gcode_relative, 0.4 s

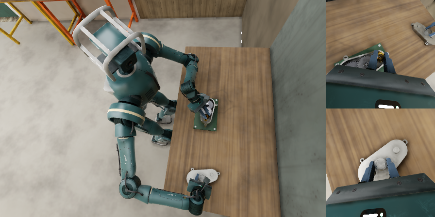R 446 -430 35, 10 53 -84, 98 -17 1, 34. L 438 -94 120, 54 -42 -73, -62 -79 -1, 17. Base. Camera 398 -421 1031, -22 34 -91, 97 18 -17

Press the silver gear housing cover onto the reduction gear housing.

T1 G91 G1 X0.0 Y0.0 Z0.0 A0.0 B0.0 C0.0 S23.5
T2 G91 G1 X-0.1 Y0.3 Z-13.9 A0.0 B0.0 C0.0 S7.8
